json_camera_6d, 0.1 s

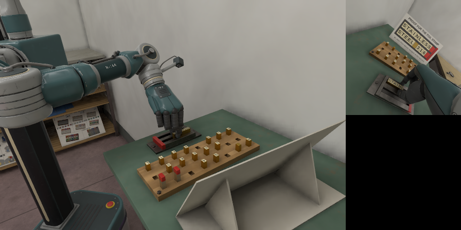R 6 47 641, 13 91 40, 48 30 -82, 3, tips 14 34 125, 16 59 127, 6 44 66, -10 41 59, -21 41 53. Camera 353, -9 -90 -43
{"arm": {"position": [0.006, 0.047, 0.641], "rotation": [0.867, -0.303, 0.397, 0.481, 0.299, -0.824], "gripper": 0.003, "thumb": [0.014, 0.034, 0.125], "index": [0.016, 0.059, 0.127], "middle": [0.006, 0.044, 0.066], "ring": [-0.010, 0.041, 0.059], "little": [-0.021, 0.041, 0.053]}}

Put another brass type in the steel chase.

{"arm": {"position": [0.005, 0.044, 0.640], "rotation": [0.867, -0.303, 0.396, 0.481, 0.299, -0.824], "gripper": 0.008, "thumb": [0.015, 0.029, 0.125], "index": [0.015, 0.063, 0.126], "middle": [0.006, 0.044, 0.067], "ring": [-0.010, 0.041, 0.060], "little": [-0.021, 0.040, 0.054]}}
